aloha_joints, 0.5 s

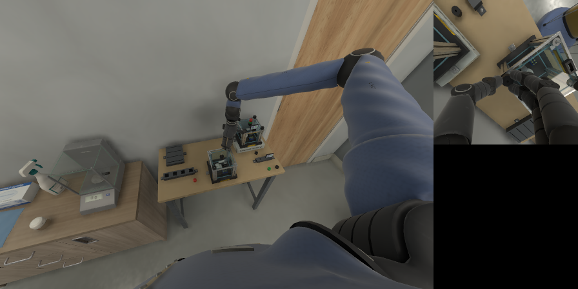R joints 94 44 -112 107 -70 0 14, 708 -252 164, -4 3 -100, -74 67 5, 12, tips 0 -17 176, 15 17 178, -15 17 178. Torso joints 899. Base. Head -14 48. Camera 134 -28 862, 64 -16 -75, -25 -97 0
[1.642, 0.761, -1.961, 1.859, -1.221, 0.000, 0.239, 0.08, 0.000, -0.017, 0.176, 0.015, 0.017, 0.178, -0.015, 0.017, 0.178, 0.899, 0.000, 0.000, 0.000, -0.250, 0.838]

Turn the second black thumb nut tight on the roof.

[1.573, 0.811, -1.862, 1.897, -1.243, -0.079, 1.193, 0.00, 0.000, 0.001, 0.168, 0.015, 0.001, 0.171, -0.015, 0.003, 0.173, 0.898, 0.000, 0.000, 0.000, -0.249, 0.838]
